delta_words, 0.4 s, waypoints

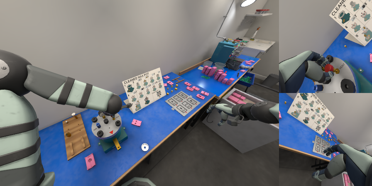R 393 424 275, 1 100 0, -9 0 100, 65, tips 13 1 105, 20 78 106, 6 78 106, -8 34 56. L -162 466 324, 0 100 1, 58 0 -81, 19, tips 12 -23 104, 20 -54 105, 5 -54 105, -8 -36 47. Base. Camera 1501, 0 67 74, 100 0 0

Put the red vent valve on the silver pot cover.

R right 0 tipaway 0 open 1t500500500i500500500m500500500r500500499 L left 1 down 3 tipleft 1 close 15t502484495i499508497m500508497r500500500 B500500500
